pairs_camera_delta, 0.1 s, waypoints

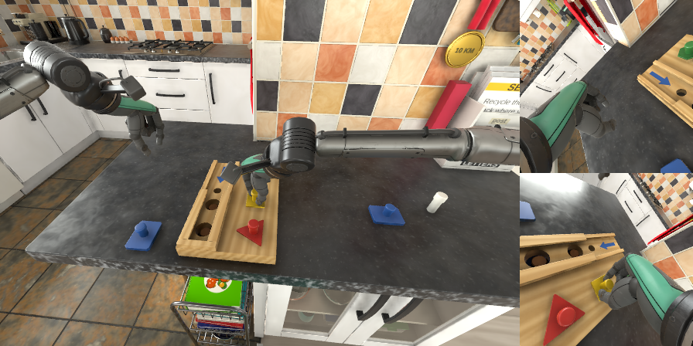R -11 54 507, -1 76 65, -51 -56 66, 8, tips 14 31 123, 15 63 124, 6 45 63, -10 42 56, -22 42 51. L -253 -66 515, -2 77 64, -25 62 -74, 17, tips 15 -24 124, 15 -69 125, 7 -43 74, -10 -41 66, -21 -39 59. Base. Camera 415, 1 -77 -64

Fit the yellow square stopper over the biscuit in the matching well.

R: position x=+1 y=-15 z=-12 rotation rx=-0.4 ry=+0.3 rz=+0.4 grip=+9 thumb thumb_x=+1 thumb_y=-7 thumb_z=+1 index index_x=+0 index_y=+4 index_z=+0 middle middle_x=+0 middle_y=+0 middle_z=+2 ring ring_x=+1 ring_y=-1 ring_z=+1 little little_x=+1 little_y=-1 little_z=+1 | L: position x=+0 y=-1 z=+2 rotation rx=-0.5 ry=+0.2 rz=+0.0 grip=+1 thumb thumb_x=+0 thumb_y=+0 thumb_z=+0 index index_x=+0 index_y=+0 index_z=+0 middle middle_x=+0 middle_y=+0 middle_z=-1 little little_x=+0 little_y=+0 little_z=+0 | base forward=+0 left=+0 turn_left=+0.0
